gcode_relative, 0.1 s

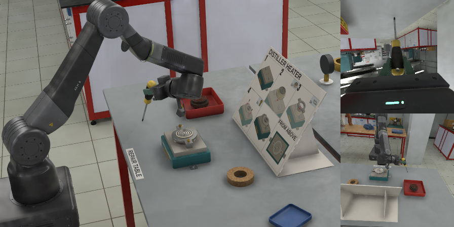R 506 297 154, -44 84 -32, -89 -46 -1, 32. Base. Camera 161 -1527 1007, 19 87 -46, 96 -25 -7

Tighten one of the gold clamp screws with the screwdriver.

G91 G1 X2.0 Y-3.6 Z-2.0 A-2.3 B-0.7 C0.0 S0.0
